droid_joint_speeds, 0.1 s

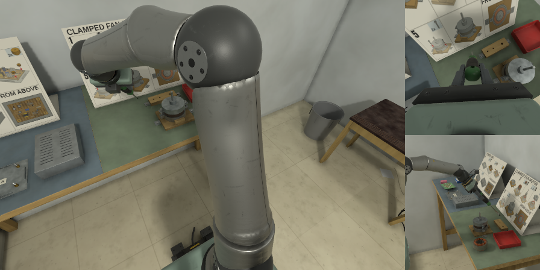R joints 14 19 36 98 -54 47 -107, 639 65 149, 58 -27 -77, -41 -91 0, 32. Torso joints 329. Base. Camera 1 112 539, 59 -33 -74, -48 -88 0

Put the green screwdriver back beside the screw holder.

[-0.26, -0.10, -0.12, 0.79, -1.57, -0.22, 1.77, 0.76, 0.002, 0.000, 0.000, 0.00]
